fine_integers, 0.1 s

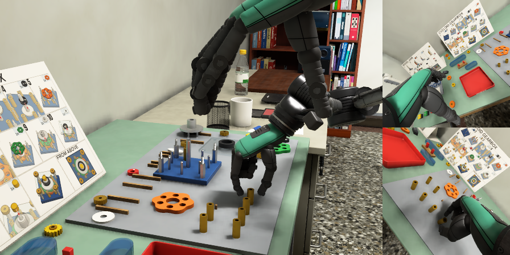R 457 -88 39, 1 -1 -100, 97 25 0, 15, tips 15 26 124, 15 68 125, 6 43 74, -10 40 66, -22 39 59. L 423 292 307, 0 0 -100, -100 0 0, 96, tips 15 12 123, 21 -106 124, 4 -106 125, -13 -107 122, -28 -104 102. Base. Camera 401 732 408, 21 -94 -28, -98 -22 1
45700,-8844,3933,19213,24757,-8,1492,1483,2571,12412,1511,6790,12539,616,4336,7398,-979,4018,6588,-2159,3944,5934,42293,29241,30702,-22217,22206,-8,9600,1511,1201,12308,2106,-10570,12422,400,-10624,12529,-1251,-10686,12156,-2812,-10440,10220,0,0,0

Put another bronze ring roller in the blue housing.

45703,-8860,3899,19216,24758,-10,1312,1483,2771,12412,1511,6490,12539,661,4344,7400,-981,4010,6549,-2139,3948,5941,42300,29240,30696,-22215,22207,-7,9600,1511,1201,12308,2106,-10570,12422,400,-10624,12529,-1251,-10686,12156,-2812,-10440,10220,14,-15,-4
